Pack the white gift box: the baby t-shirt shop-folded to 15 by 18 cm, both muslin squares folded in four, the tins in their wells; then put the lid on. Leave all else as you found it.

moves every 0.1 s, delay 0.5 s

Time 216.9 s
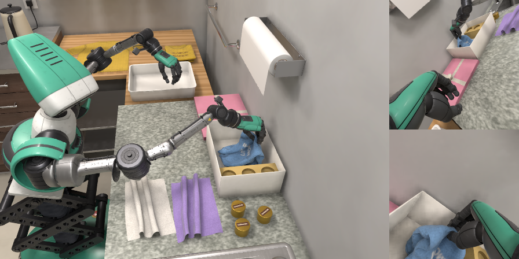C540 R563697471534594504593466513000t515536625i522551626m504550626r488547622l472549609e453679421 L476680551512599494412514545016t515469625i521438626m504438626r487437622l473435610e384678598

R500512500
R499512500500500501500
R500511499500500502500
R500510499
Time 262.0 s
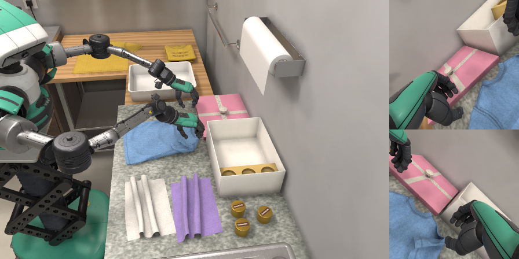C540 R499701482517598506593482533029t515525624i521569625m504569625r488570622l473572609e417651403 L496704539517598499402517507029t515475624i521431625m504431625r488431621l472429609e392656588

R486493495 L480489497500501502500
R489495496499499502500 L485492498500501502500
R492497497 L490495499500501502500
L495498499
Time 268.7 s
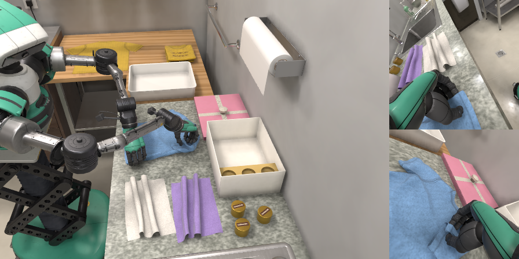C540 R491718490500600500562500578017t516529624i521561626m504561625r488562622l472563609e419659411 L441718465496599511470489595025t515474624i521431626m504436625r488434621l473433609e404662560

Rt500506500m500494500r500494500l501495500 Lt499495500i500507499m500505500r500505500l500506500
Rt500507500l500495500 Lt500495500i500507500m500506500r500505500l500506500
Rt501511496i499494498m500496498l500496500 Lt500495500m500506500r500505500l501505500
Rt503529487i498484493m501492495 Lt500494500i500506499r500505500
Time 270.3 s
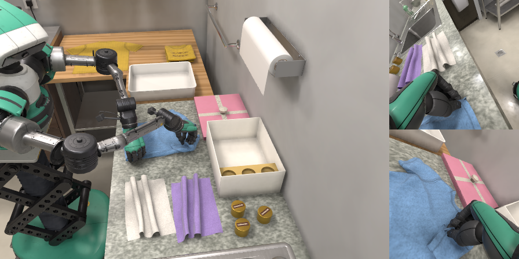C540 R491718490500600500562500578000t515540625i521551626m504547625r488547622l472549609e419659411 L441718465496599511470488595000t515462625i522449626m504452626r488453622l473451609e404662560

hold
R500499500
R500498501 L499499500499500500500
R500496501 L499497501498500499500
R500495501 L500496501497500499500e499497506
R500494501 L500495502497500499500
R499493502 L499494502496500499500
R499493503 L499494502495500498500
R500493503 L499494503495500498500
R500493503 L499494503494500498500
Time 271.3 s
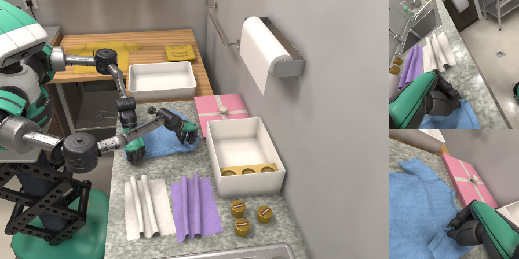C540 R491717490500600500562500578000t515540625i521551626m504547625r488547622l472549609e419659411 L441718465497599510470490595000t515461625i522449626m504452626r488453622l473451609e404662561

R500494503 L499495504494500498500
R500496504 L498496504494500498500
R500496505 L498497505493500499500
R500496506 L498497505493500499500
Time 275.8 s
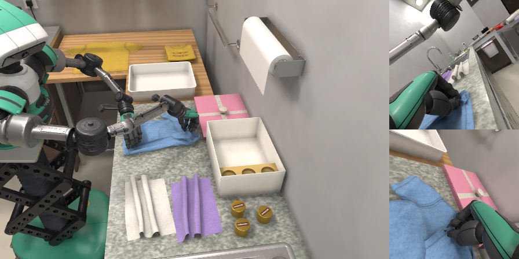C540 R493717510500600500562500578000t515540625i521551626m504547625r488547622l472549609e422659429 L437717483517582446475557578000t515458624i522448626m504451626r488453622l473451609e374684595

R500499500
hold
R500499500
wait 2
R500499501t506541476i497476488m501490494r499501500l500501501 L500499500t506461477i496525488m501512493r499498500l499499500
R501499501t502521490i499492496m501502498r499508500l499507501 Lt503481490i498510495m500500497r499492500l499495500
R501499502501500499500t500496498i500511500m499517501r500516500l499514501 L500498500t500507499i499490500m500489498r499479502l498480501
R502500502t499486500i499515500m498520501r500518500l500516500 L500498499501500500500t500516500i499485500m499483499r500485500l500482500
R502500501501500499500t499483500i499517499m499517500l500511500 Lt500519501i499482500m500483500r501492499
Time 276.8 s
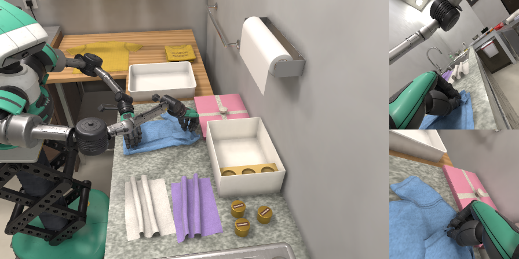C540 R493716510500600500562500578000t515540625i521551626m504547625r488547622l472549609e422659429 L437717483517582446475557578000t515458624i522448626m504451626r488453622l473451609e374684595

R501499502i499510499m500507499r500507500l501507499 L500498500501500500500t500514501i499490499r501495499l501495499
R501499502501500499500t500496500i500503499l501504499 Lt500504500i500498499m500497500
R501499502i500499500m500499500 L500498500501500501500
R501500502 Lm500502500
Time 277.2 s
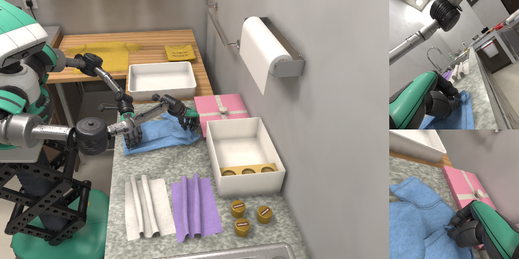C540 R494716511501600501562499578001t516540623i522556626m504557625r487558622l471559610e422659430 L437716483517582446475557578000t515459623i522444626m504445624r487440623l471439610e374684595

R501499502501500500500l500501500 L500499500501500500500i500501500
Ri500499500
hold
hold
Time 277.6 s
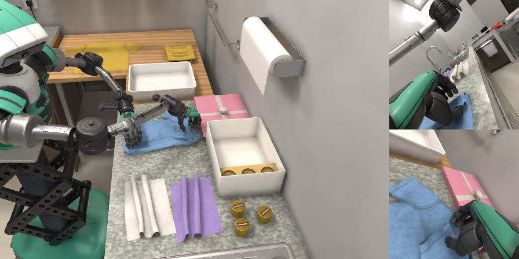C540 R495716512502600502562497578028t515525624i521569625m504568625r487568622l473569609e422659430 L437716483517583447475556579028t515475624i521431625m504431625r488433622l472430609e375683595

R501499502501500499500 L499497501501500500500
R503499505502500498500 L498495504502500501500
R505497507503500497500 L498492506503500501500
R505495508504500497500 L498489508505500501500
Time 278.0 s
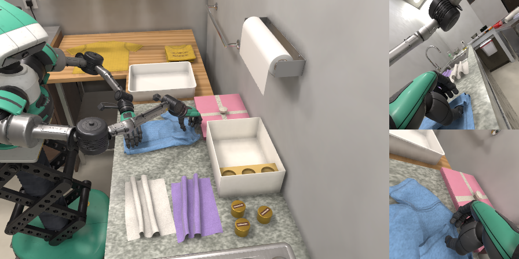C540 R495716512502600503562497578027t515526624i521568625m504567625r487568622l473570609e422659431 L437715483516584448475555580026t515474624i521433625m504433625r488432622l472430609e375682595

R503492505503500498500 L499486509507499502500e505477507
R501490501t500503500i500499500r500495500l500496500 L499483509509498503500
R500487499t500508498i500496499m500499499l500495500 L500481509510496504500
R499485498t501513497i500494499m500497499r500495500 L500480509510495504500
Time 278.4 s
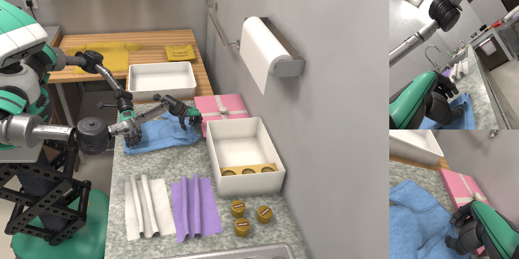C540 R496716514504600505562494578026t515526624i521567625m504567625r487568622l473570609e422660431 L436714484516585450474553581026t515474624i521433625m504433625r488432622l472430609e375681596

R498483498t500498501i500501501m500500501r500503500l500503500 L501481509510494504500
R498484498e501489495 L502483510510493504500
R498485497i500504501m500502501 L503486511508493503500
R497486496 L503488513507494503500
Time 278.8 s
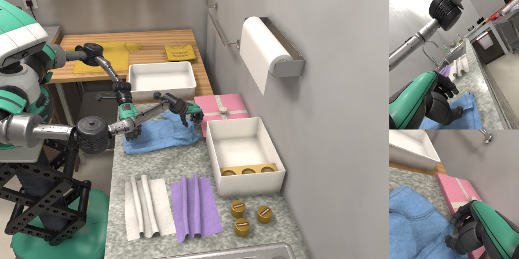C540 R497712516506599508562490578025t515527624i521567625m504567625r487566622l472568609e422659432 L436708488514590460470543585026t515474624i521433625m504433625r488432622l472430609e377672598

R495487493 L503490514506494503500
R493487490 L504490514505494502500
R491487486500501500500 L506490515505494502500
R488487483 L507491516504494503500
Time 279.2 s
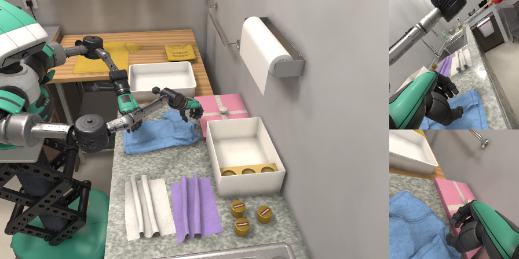C540 R497705515506599508562490578023t515528624i521566626m504567625r487567622l472569609e423656430 L436700493512596474460528587026t515474624i521433625m504433625r488432622l472430609e379663599

R487488479499501500500 L508492517504494503500
R485489476499502501500 L509492518504494502500
R484489474 L510493519503494501500e496491503
R482489473500501501500 L511494519503494501500
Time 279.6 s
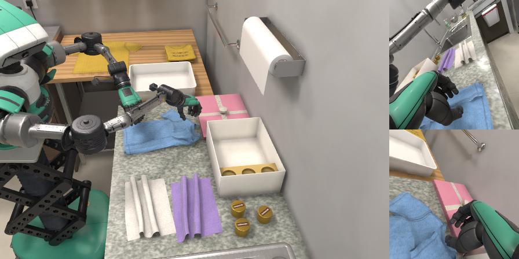C540 R494700511506599508562490578025t515527625i521567626m504567625r487568622l472570609e422653425 L438696500510598483451519585026t515474624i521433625m504433625r488432622l472430609e379659601

R482491472500502501500 L511496519502494502500
R483492472499502501500e487493472 L511497518501495502500
R485493475 L510498517501496501500
R486494479499501501500 L508498514501496500500
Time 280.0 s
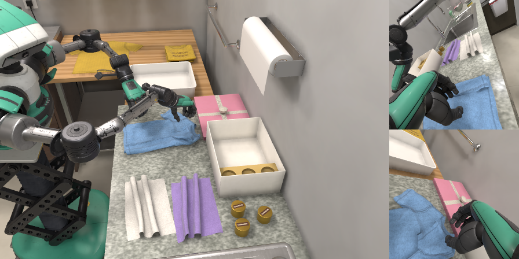C540 R489695503507599507564490576025t515527625i521567626m504567625r487568622l472570609e420650413 L441693507508599489443513581026t515474624i521433625m504433625r488432622l472430609e378656602

R490496484 L506499510501497500500
R493497490500501500500 L504499507500498500500
R497498495 L502500504
hold
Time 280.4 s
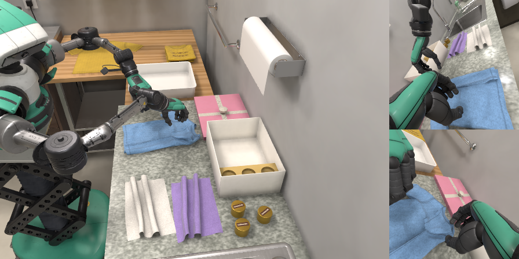C540 R481691490507600507566490575025t515527625i521567626m504567625r487568622l472570609e415648400 L447691516506600492436510576026t515474624i521433625m504433625r488432622l472430609e376653603

hold
hold
R496500503500498501500t500496500i500504500m500504500r500504500l500504500 L501500502t500506500i500493500m500493500r500493500l501493500
R491500506499496501500t500490500i500510500m500510500r500510500l500510500 L503500506501501500500t500509500i500490500m500490500r500490500l501490500
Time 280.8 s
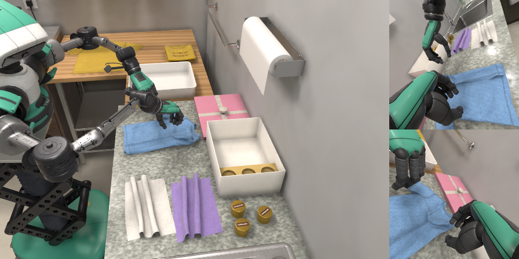C540 R477690484507600507567491574025t515527625i521567626m504567625r487568622l472570609e410647393 L449691520506600493433509573026t515474624i521433625m504433625r488432622l472430609e375653604

R485501510499493501500t500488500i500511500m500511500r500511500l500511500 L506500511501502501500
R480501514499491501500i500508500 L509500515501502501500l500496500
R476502517498488501500 L511501519500503501500
R473503519497486501500l500501500 L512502521501504500500
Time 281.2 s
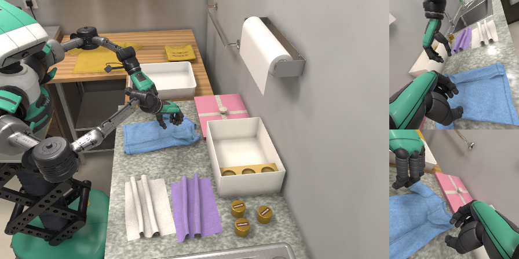C540 R477689484506600506567491574026t515527625i521567626m504567625r487568622l472570609e410647392 L449691520506600493433509573026t515474624i521433625m504433625r488432622l472430609e374653604

R471504521497485502500e505498508 L513503520501504500500
R470505520497485502500e505499508 L514503518501504501500
R471506519497485502500e506501510 L515504516501504501500
R472507518497485501500e506502511 L515504514501504500500
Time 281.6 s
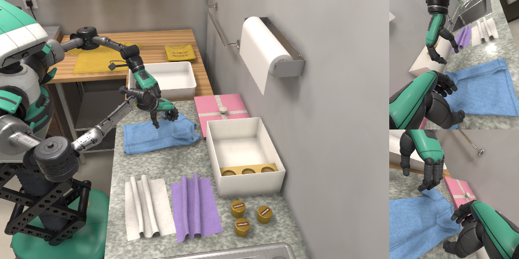C540 R471690488504600506560493580047t515516625i521578626m504578625r487578622l472581609e411647393 L452691525505600494434508575044t515483624i521423625m504423625r488423622l473421609e374654604

R471508518497484501500e506502511 L516506512501505500500
R469508517497484501500 L517507511501505500500
R469511516497483501500 L518511510501504501500
R470512516497483501500 L518513509500504500500e512502490
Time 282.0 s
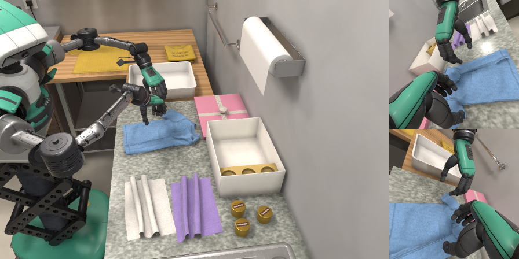C540 R458692496501600502541498591050t515514625i521579626m504579625r487579622l472582609e413647397 L457692534504600495439506579045t515483624i521423625m504423625r488422622l473420609e375655604

R472515515496484500500 L517515508500505500500
R474516514496485500500 L514516507501505500500
R478518514497487500500 L510518505501504500500
R484519513498490500500 L507519504500504499500
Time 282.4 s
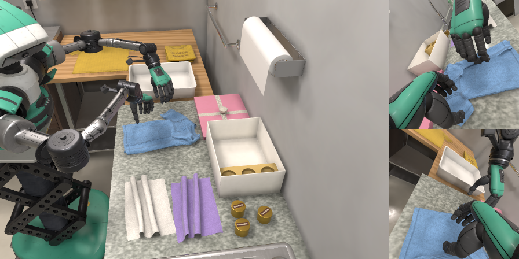C540 R444696505500600496515504599050t515514625i521579626m504579625r487579622l472582609e416648402 L465695540502600496445505584045t515483624i521423625m504423625r488422622l473420609e378656601

R489521511498493500500 L504521503500504499500
R493522510498495500500 L502521502500503500500
R496518507499497500500e502505509 L501517501
R498512504 L500512500500501500500
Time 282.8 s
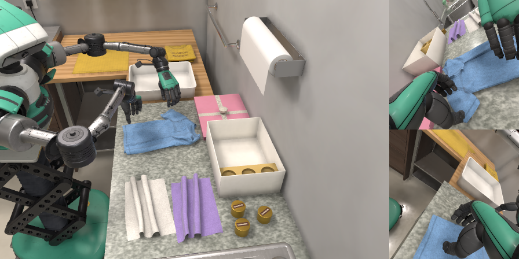C540 R433702510501600491493509599050t515514625i521579626m504579625r487579622l472582609e419650409 L472702543501600496451504587045t515483624i521423625m504423625r488422622l473420609e384658596

R499505502 L499506501
hold
R500500500500499500500
hold
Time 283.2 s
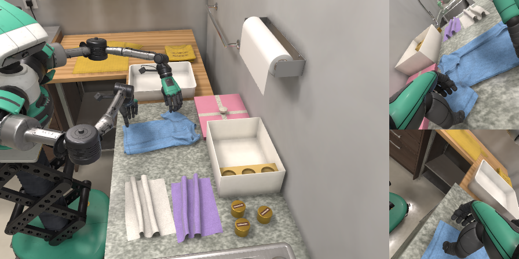C540 R428712516502599488481512597050t515514625i521579626m504579625r487579622l472582609e421654415 L474712544501600496456504590045t515483624i521423625m504423625r488422622l473420609e386663594

L500500500
hold
R499502499 L500502499
R500505499 L500505499
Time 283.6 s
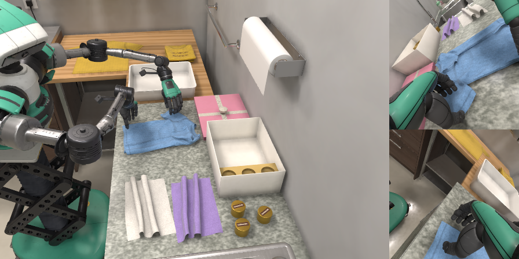C540 R428714516502599488480512597050t515514625i521579626m504579625r487579622l472582609e421655417 L474714544501600496457504590045t515483624i521423625m504423625r488422622l473420609e386664593

R500508499 L500507500
R500508499 L500508500
R500508499 L500507500
R500506499 L500506500
R500503500
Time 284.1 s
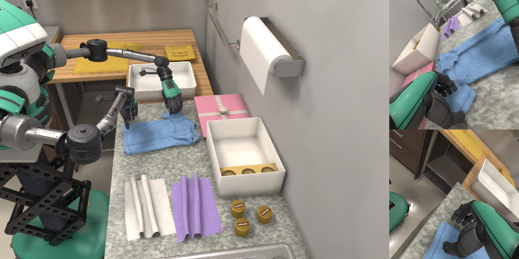C540 R428714516502599488480512597050t515514625i521579626m504579625r487579622l472582609e421656417 L474714544501600496457504590045t515483624i521423625m504423625r488422622l473420609e386664593

R500501500 L499501500
hold
hold
Rt500503500i500497500m500497500r500497500l500497500 Lt500497500i500502500m500502500r500503500l500501500
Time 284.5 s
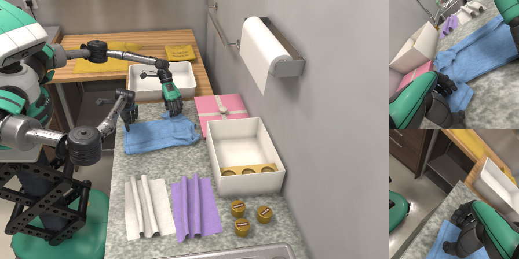C540 R428718516502599488480512597050t515514625i521579626m504579625r487579622l472582609e421657417 L474718544501600496457504590045t515483624i521423625m504423625r488422622l473420609e386666593

Rt500506500i500495500m500495500r500494500l500495500 Lt500495500i500505500m500504500r500505500l500504500
Rm500495500l500495500 L500501499m500504500r500505500
Rt500505500i500494500m500495500r500494500l500495500 Li500505500m500504500r500506500l500504500
Rt500505500i500494500m500495500r500494500l500495500 L501501499t500496500i500505500m500504500r500505500l500504500
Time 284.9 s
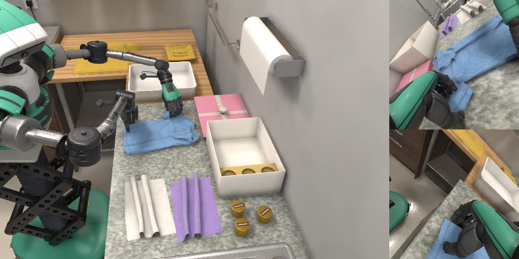C540 R428719516502599488480512597050t515514625i521579626m504579625r487579622l472582609e421658417 L474719544501600497457504590045t515483624i521423625m504423625r488422622l473420609e386666593

Rt500505500i500494500m500495500r500494500l500495500 Lm500504500r500506500l500504500
Rt500505500i500494500m500495500r500494500l500495500 Lt500496500i500505500m500504500r500506500l500504500
Rt500505500i500494500m500495500r500494500l500495500 Lt500495500i500505500m500504500r500506500l500504500
Rt500505500i500494500m500495500r500494500l500495500 Li500505500m500504500r500506500l500505500
Rt500506500i500494500m500495500r500494500l500495500 Lt500495500i500505500m500504500r500506500l500505500
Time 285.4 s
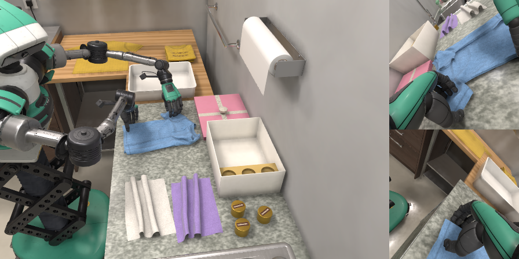C540 R428719516502599488480512597039t515520625i521574626m504573625r487573622l472576609e421658417 L474719544501600497457504590038t515480624i521428625m504427625r488428622l473424609e386666593

Rt500506500i500494500m500495500r500494500l500495500 Lt500494500i500505500m500504500r500506500l500506500
Rt500506500i500493500m500495500r500494499l501495500 Lt500494500i500505500m500504500r500506500l500506500
Rt500506500i500493500m500495500r500494499l501495500 Lt500493500i500506500m500504501r500506500l500506500
Rt500506500i500493500m500495500r500494500l500495500 Lt500493500i500506500m500504501r500506500l500506500
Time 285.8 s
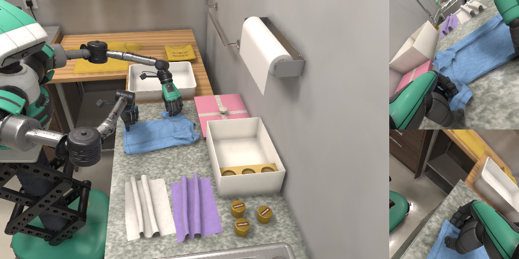C540 R428719516502599488480512597027t515525625i521567626m504567625r487565622l472570609e421658417 L474718544501600497457504590031t515479624i521433625m504432625r488435622l472429609e386666592

Rt499506500i500493500m500495500r500495500l500495500 Lt500493500i500506500m500505500r500506500l500506500
Rt499506500i500493499m500494500r500495500l500495500 Lt500493500i500506500m500506500r500506499l500506500
Rt500507499i500493498m500494499r500494500l500495500 Lt500493500i500507500m500506500r500505499l500506500
Rt500509499m500494500l500495500 Lt500492499i500507499m500505500l501506500
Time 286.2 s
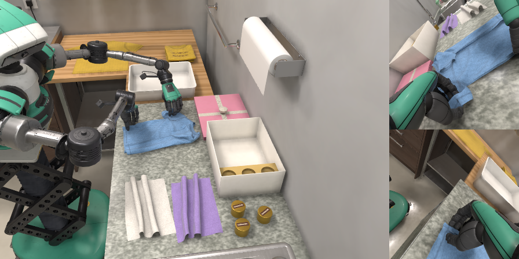C540 R428719516502599488480512597015t515531625i521561626m504562625r487559622l472564609e421658417 L474718544501600497457504590023t515475625i521438626m504436625r488442622l472435610e386666592

Rt500505499i500496499m500494500l500495500 Lt500492499i500507498m500506500l501505500
Rm500493499l500495500 Lt500491499m500506499
Rt502523491i498487495m501494496 Lt500493500m500506500
Rt504540481i497479490m501490493 Lt501486495i499507497m500503498
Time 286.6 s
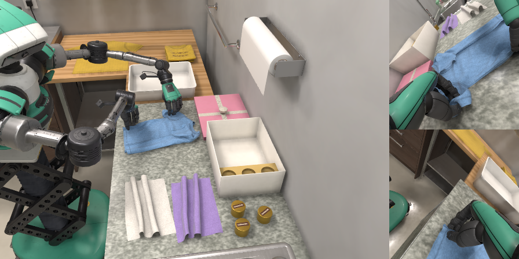C540 R428719516502599488480512597002t515537626i521553626m504555626r487551622l472557609e421658417 L474718544501600497457504590009t515468625i521445626m504443625r488450622l472444610e386666592

Rt507552469i497472485m502487491 Lt503468486i497517492m501508495
Rt507551470i497472485 Lt506454474i496525487m501513493
Lt507451470i495527485m501514492
Rm503490494
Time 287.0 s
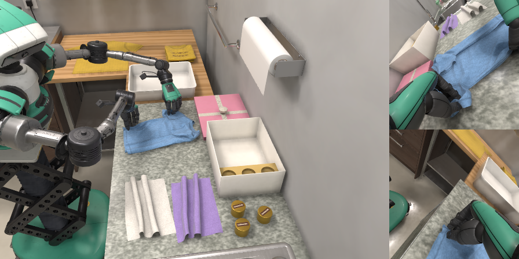C540 R428719516502599488480512597000t515536626i522552626m504551627r487547622l472551609e421658417 L474718544501600496457504590000t515464626i522450626m504449626r488453621l473450610e386666592

L500502499
L501502498
Rm502489494 L501502498
L501502498
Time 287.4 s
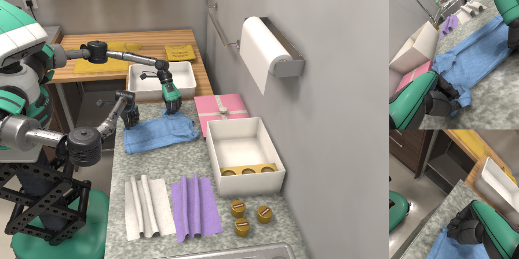C540 R428719516502599488480512597000t515539626i521553626m502548624r487547622l472549609e421658417 L474718544501600496457504590000t515462626i522450626m505449626r488453621l473451610e386666592

L501501498
L501501497
L501502497
L501502498
